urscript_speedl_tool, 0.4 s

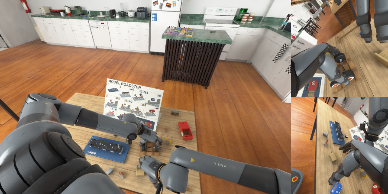R 12 652 201, -1 100 0, -66 -1 75, 96, tips 17 -13 122, 29 106 123, 6 107 125, -18 107 121. L 25 702 373, 0 100 1, -100 0 6, 95, tips 16 7 123, 29 -104 124, 6 -104 125, -13 -40 62. Base. Head 38 41. Camera 758, 0 65 76, 100 0 0

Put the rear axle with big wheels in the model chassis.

speedl(in_tool([0.000, 0.000, 0.000, 0.00, 0.00, 0.00]), a=5) # right
rq_move(0) # right
set_thumb([0.000, 0.000, 0.000]) # right
set_index([0.000, 0.000, 0.000]) # right
set_middle([0.000, 0.000, 0.000]) # right
set_ring([0.000, 0.000, 0.000]) # right
speedl(in_tool([0.000, 0.001, -0.089, 0.00, 0.00, 0.00]), a=5) # left
rq_move(42) # left
set_thumb([0.000, 0.000, 0.000]) # left
set_index([0.000, 0.003, 0.000]) # left
set_middle([0.000, 0.000, 0.000]) # left
set_ring([0.000, -0.001, -0.007]) # left
set_base([0.000, 0.000, 0.000])
set_head([0.00, 0.00])
